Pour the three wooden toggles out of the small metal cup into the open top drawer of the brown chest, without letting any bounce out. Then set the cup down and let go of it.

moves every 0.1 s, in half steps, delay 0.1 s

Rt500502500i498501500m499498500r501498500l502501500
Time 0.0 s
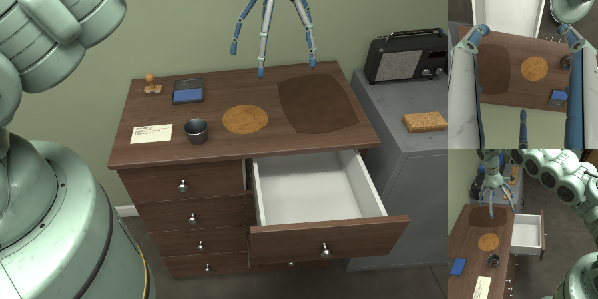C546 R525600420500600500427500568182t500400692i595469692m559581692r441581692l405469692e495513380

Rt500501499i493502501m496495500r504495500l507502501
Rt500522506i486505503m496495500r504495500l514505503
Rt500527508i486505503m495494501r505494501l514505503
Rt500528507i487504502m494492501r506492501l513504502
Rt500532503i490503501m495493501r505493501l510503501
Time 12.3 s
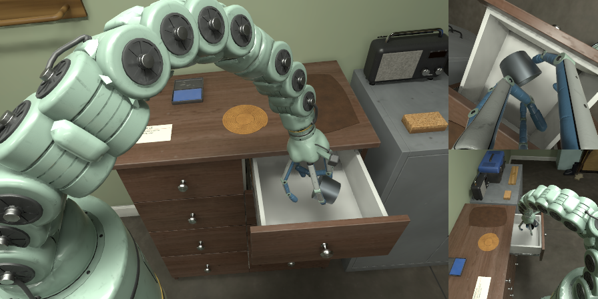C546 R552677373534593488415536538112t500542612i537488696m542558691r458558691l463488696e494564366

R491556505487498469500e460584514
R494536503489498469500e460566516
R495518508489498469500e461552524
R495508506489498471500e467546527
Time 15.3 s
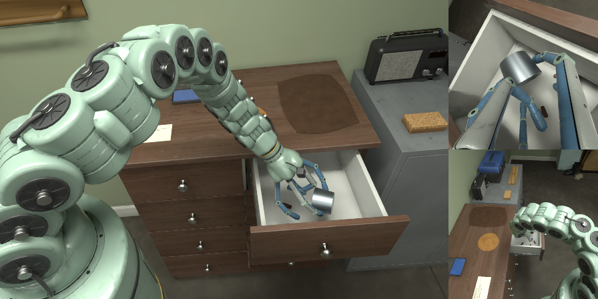C546 R551689373558579478428562531111t500542612i537488696m542558691r458558691l463488696e485581380

R506450497515502534500
R506438501515502532500
R504424496513502531500
R504410496515502534500
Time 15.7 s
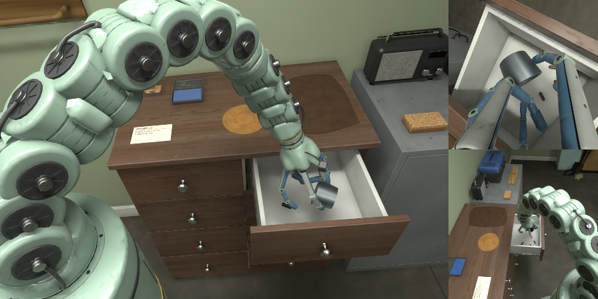C546 R551679373538592487416540538111t500542612i537488696m542558691r458558691l463488696e498564370

R494404501514500536500
R483404510514500536500
R464414522512500535500e510444479
R448424533513502533500e507450495
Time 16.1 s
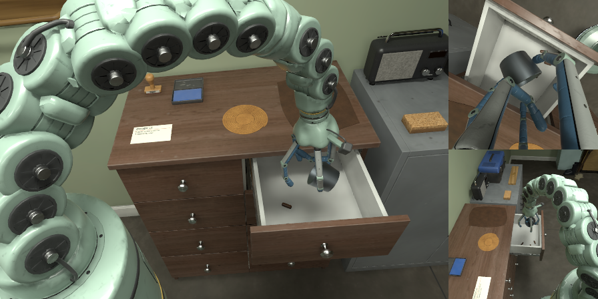C546 R547659376513599499410512541111t500542612i537488696m542558691r458558691l463488696e503549355

R434444539513500533500e500472500
R423460548513500533500
R417482548511500533500
R417496550511502531500
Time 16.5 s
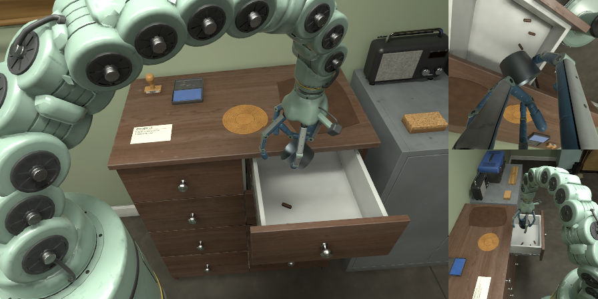C546 R532649385490599510410487542111t500542612i537488696m542558691r458558691l463488696e503541353

R412500553511502529500
R414502552511500527500
R413502549511500527500
R412502551511500527500
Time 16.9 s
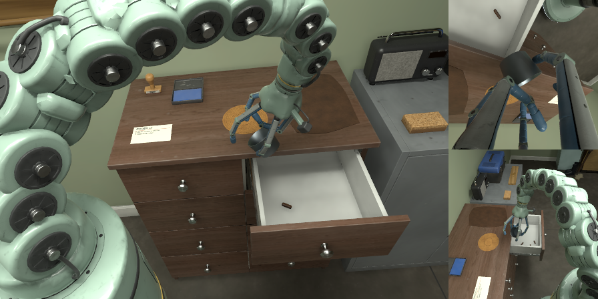C546 R512648397471594518415466540111t500542612i537488696m542558691r458558691l463488696e502543356

R412502553513502529500
R412504553513502529500
R412506551513502529500
R412508551513500529500
